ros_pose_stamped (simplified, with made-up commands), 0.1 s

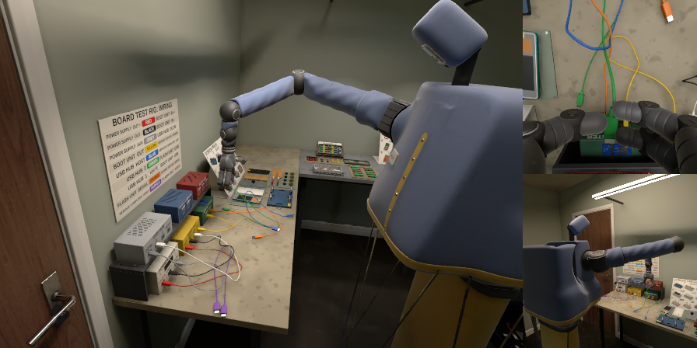R 731 -393 174, 1 0 -100, 17 99 0, 6, tips 0 -14 159, 15 12 161, -15 17 160. Base. Camera 531 771 739, 4 -92 -38, -100 -6 5
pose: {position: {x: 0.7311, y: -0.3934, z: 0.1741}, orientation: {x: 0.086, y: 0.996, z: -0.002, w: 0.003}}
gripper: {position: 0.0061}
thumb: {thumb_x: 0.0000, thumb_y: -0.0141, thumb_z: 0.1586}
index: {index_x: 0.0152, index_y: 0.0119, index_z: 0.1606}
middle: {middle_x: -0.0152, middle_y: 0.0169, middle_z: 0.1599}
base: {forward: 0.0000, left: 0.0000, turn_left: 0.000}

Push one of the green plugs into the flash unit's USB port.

pose: {position: {x: 0.7637, y: -0.3622, z: 0.1722}, orientation: {x: 0.053, y: 0.999, z: 0.000, w: 0.001}}
gripper: {position: 0.0000}
thumb: {thumb_x: 0.0000, thumb_y: 0.0012, thumb_z: 0.1475}
index: {index_x: 0.0152, index_y: -0.0031, index_z: 0.1506}
middle: {middle_x: -0.0152, middle_y: 0.0039, middle_z: 0.1536}
base: {forward: -0.0001, left: -0.0001, turn_left: -0.001}
